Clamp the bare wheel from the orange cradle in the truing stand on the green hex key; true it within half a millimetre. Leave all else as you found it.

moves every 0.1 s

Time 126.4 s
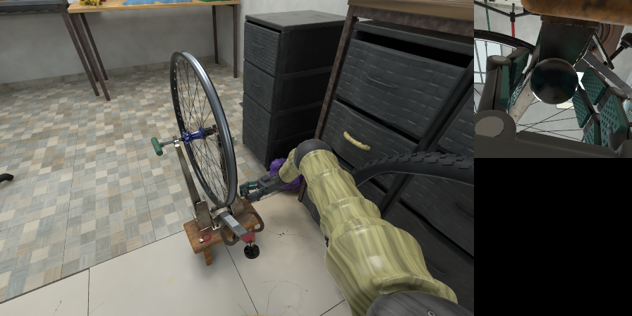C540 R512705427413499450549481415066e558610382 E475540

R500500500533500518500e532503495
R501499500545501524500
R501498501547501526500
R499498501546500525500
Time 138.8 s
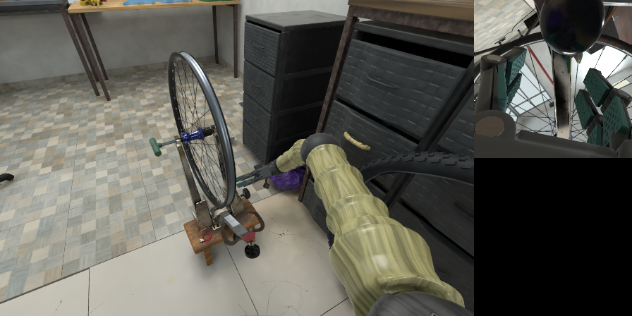C540 R506693437412501452532426441072e563604383 E475540

hold
hold
R503491493500500500460e503483503
R507482486501500500460
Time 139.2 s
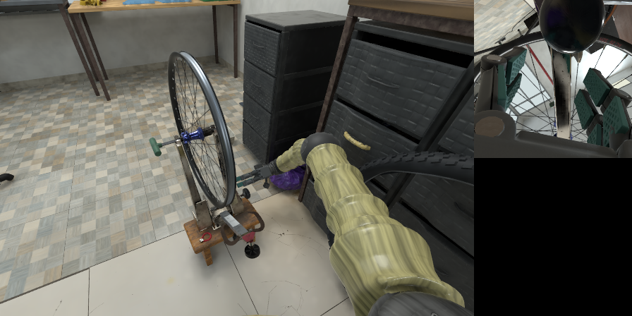C540 R506693435412501452532426441068e563602383 E475540

R509474482501500501460
R510475480501500501467
R509477480
R508479483501499500500
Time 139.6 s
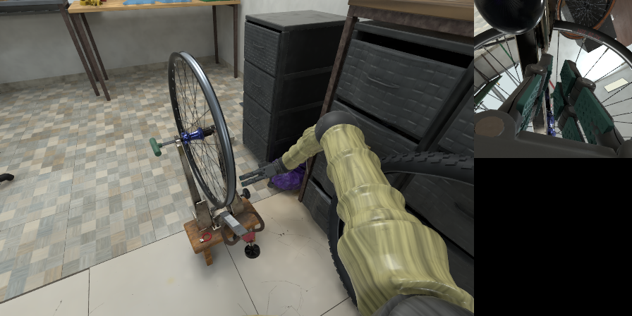C540 R510682428412500453532427439014e571585384 E475540

R505487490
hold
hold
hold
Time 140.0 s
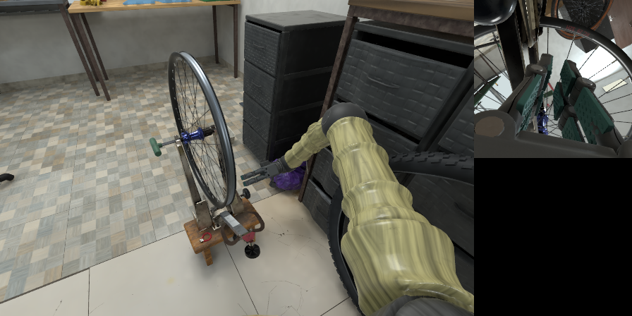C540 R511679425412501452533427440014e574581384 E475540

hold
hold
R500499499501500501500
R499498499503500502500
R498498498504500502500e497495500
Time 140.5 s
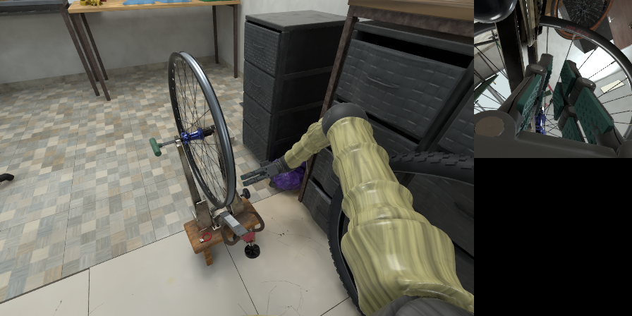C540 R511679425412500452534430438014e574581384 E475540

R498498498505501503500
R498498497507501504500
R498498497508500505500e499495501
R497496496509500505500
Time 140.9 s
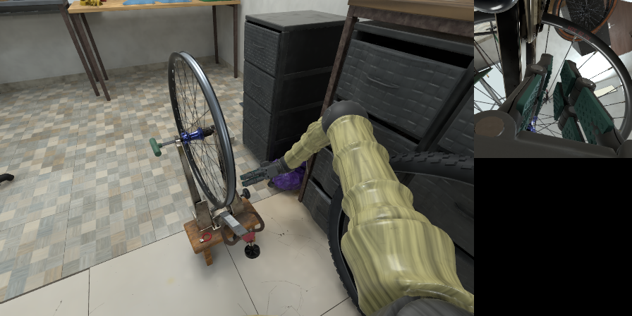C540 R510678424412500453538439430014e574579384 E475540

R496496496510500506500e495493501
R497497496511501507500e495494501
R495497495513501507500
R497495494514501508500
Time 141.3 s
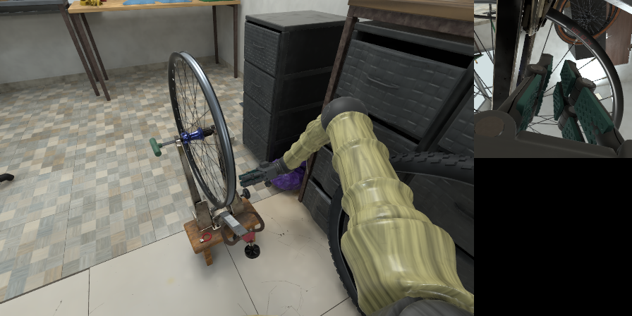C540 R508677422411499454542456420014e572577384 E475540

R497496494515501508500e495493501
R496496494516501509500e488491502
R495494493516501509500e492490501
R497494493517502509500e497489500
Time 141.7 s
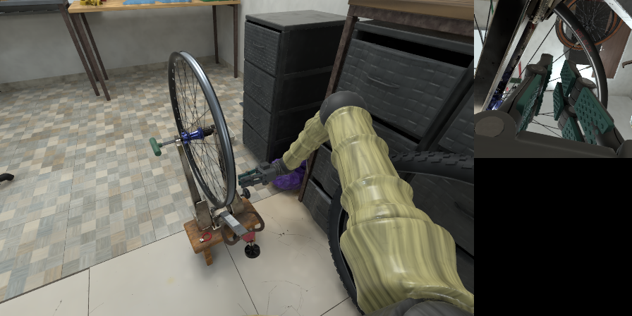C540 R507675419411498455545482412014e570573384 E475540

R496495493519502510500e496490500
R496495492520501510500e495490500
R496494493520502510500e495489500
R497494493520502510500e496490500
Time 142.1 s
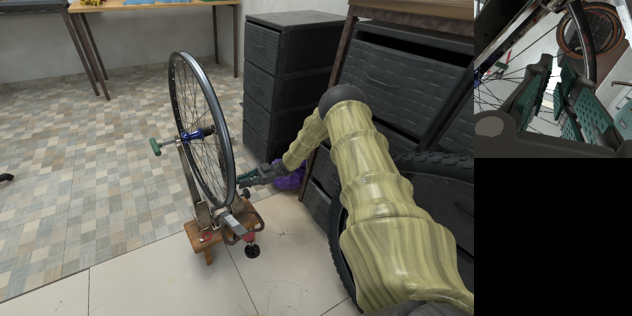C540 R505673416410497457542515410014e569568385 E475540

R497495492521502510500e497491500
R498495492521502510500e496491500
R498493492522503510500e495489500
R498493491522503510500e496487499
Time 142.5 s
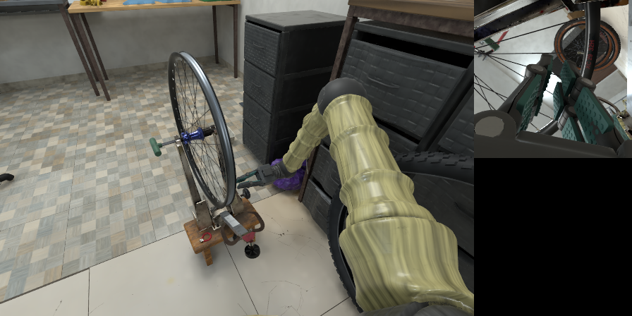C540 R505671413408497460534549419014e567564384 E475540

R498493492522503510500e496488499
R498494492523503509500e497488499
R499495492523503509500e496489499
R500494492522502508500e496489499
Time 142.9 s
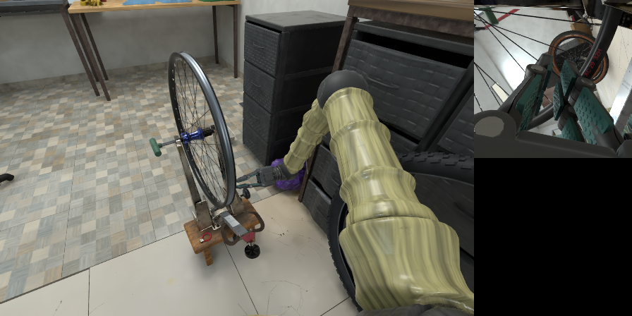C540 R504668409407497463522577440014e566559384 E475540

R500494492522502508500e495489499
R500494493522503508500e496490499
R500494493522503507500e497490499
R500494493521503507500e497488498
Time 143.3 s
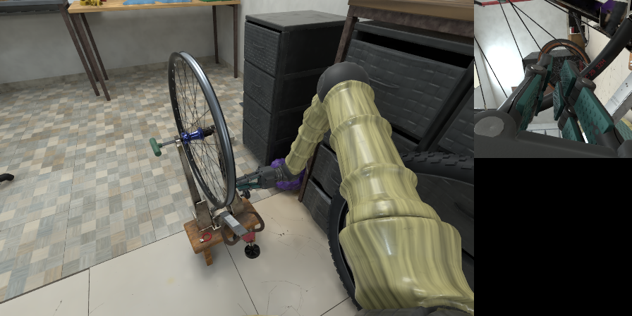C540 R504666406406498467510594467014e564554383 E475540

R500494493520503507500e497489498
R501495493520502506500e497489498
R502495494519502505500e497489498
R501495494518502505500e498490498
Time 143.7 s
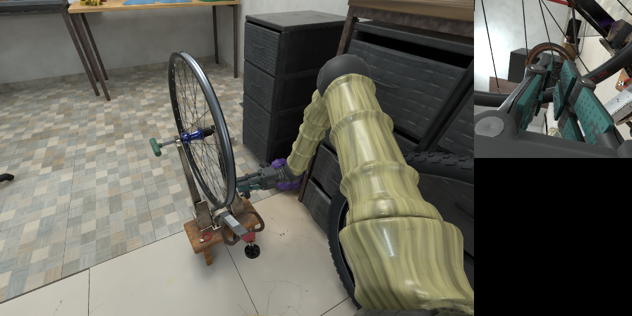C540 R505664403405500470501600495014e563550383 E475540

R501495494517502505500e498491498
R501495495516502504500e498491498
R501496496515502503500e496493499
R501497495514502503500e497494499
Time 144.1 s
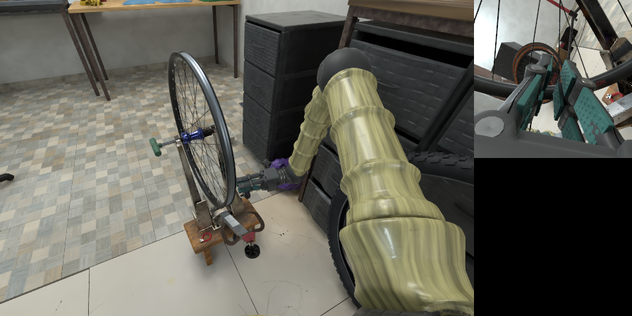C540 R505662401404501473495598519014e562546382 E475540

R501497496513502503500e498495499
R501496496511501503500e498495499
R501496497510501502500e498495499
R501497497509501501500e499496499
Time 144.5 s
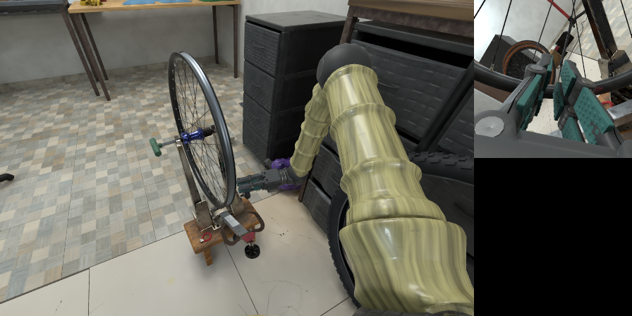C540 R506661400403501475492593535014e561544382 E475540

R501498498507501501500
R501499498505500501500e501497499
R501499499504500501500
R500499499503500501500e498499500
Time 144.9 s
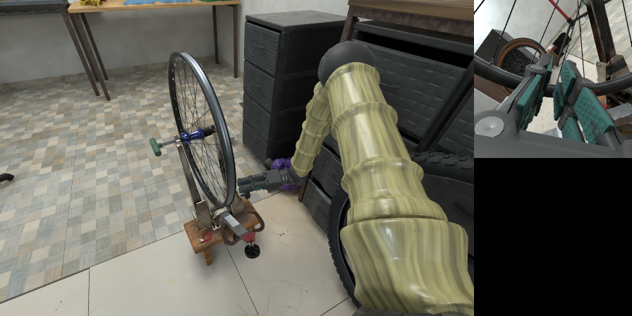C540 R506660399403502476491590542014e562543381 E475540

hold
hold
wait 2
R499498501
R499496502498500499500
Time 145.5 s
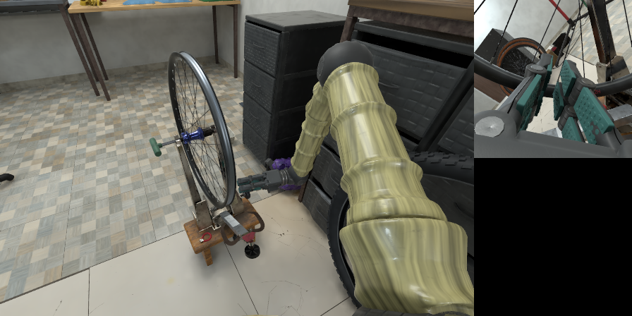C540 R506660399403502476491590543014e561542381 E475540

R498494503496500499500
R497491504495499499500
R496488506493499499500
R495485508491499498500
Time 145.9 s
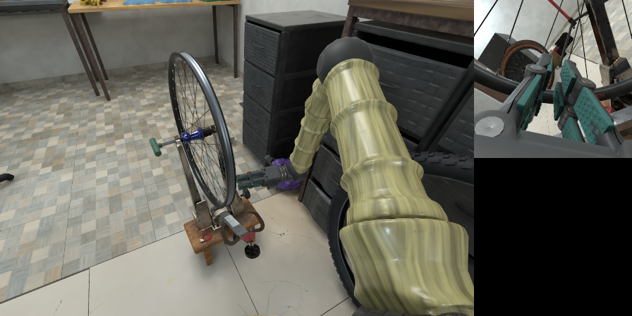C540 R505656401403501475492593536014e560540381 E475540

R494482509490499497500
R493479510489498497500
R493476510487498497500
R493475511485498497500e499485495
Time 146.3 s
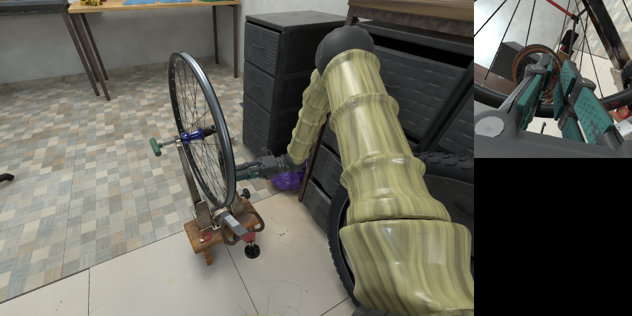C540 R502648405404501472496598519014e558534379 E475540

R493472512485498496500e499484494
R492470512484497495500e496482493
R491468512483497495500e495482493
R491466512482497495500e495481492
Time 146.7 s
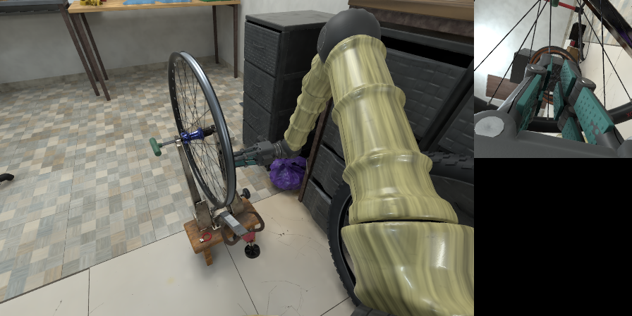C540 R499635411405501468502600495014e556526376 E475540

R492465511482497494500e495480491
R492465510482497493500e495479491
R492463510482497493500e495479490
R492463510482497493500e495480490
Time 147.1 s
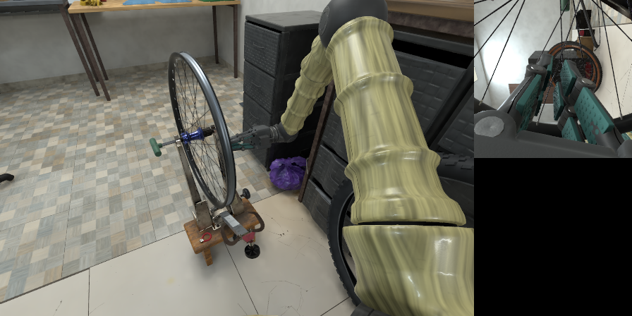C540 R495620416407501464513594469014e554517372 E475540

R492463508482497492500e496480489
R493463507482498492500
R493464506483498492500
R494465505484498493500
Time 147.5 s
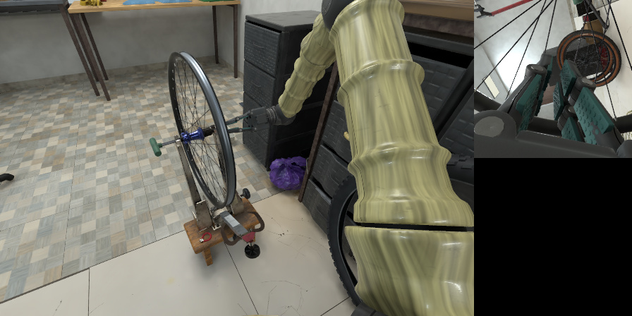C540 R492604419408502460525580446014e552509367 E475540

R494466504485498493500e499484490
R495468504485498493500e500485490
R495470503487498493500e498486490
R496474501488498493500e497487491
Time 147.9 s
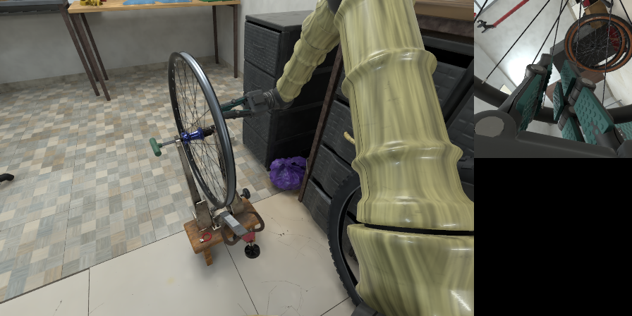C540 R490591421410503457535564431014e551502362 E475540

R496476501489498494500e498488492
R497479501491499495500e499490493
R498482501492499495500e499492493
R498485500494499496500
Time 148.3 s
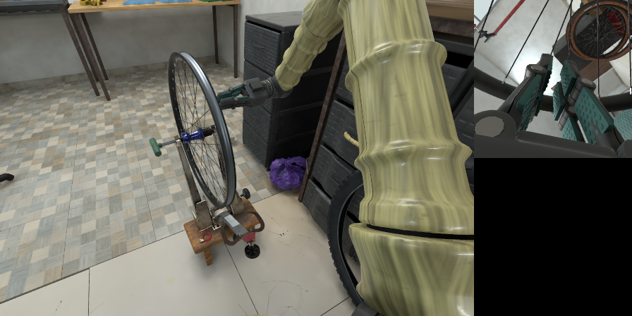C540 R489581421411505455541550424014e550497359 E475540

R498489500495500497500
R499493500497500498500
R500496500
hold
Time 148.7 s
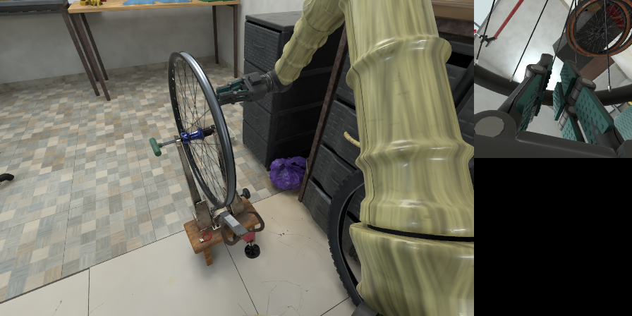C540 R489578422411506454543545422014e549495358 E475540

hold
R488500493499500501510e513499499
R476500487e513497497
R471500485500501500500
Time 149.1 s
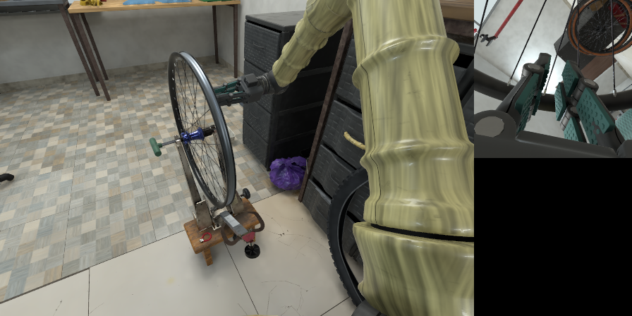C540 R484578419411504454543544421023e552495357 E475540

R473501486
R483500491
R494500497
hold
